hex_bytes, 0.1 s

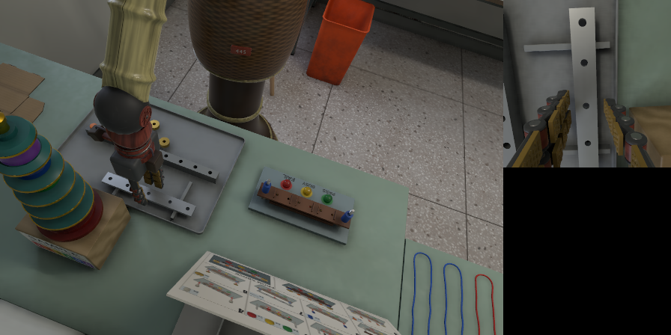R -150 694 355, 0 100 1, -33 1 -94, 41. Base. Camera 743, 11 84 53, 99 -13 0

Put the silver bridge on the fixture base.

7FB80282B800800800B04800800800
